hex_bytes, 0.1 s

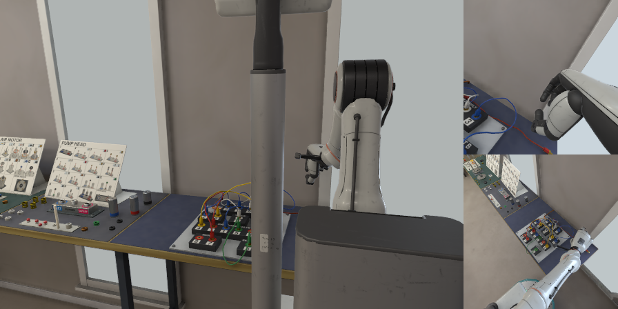R 289 424 1253, -13 86 49, 13 -48 87, 11, tips 24 44 155, 24 90 157, 9 62 105, -14 57 94, -30 55 85. Base. Camera 1477, -1 26 97, 100 2 0

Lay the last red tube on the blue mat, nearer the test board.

6F77FC87A864822857EB2800800800800800800800800800800800800800800800800800800
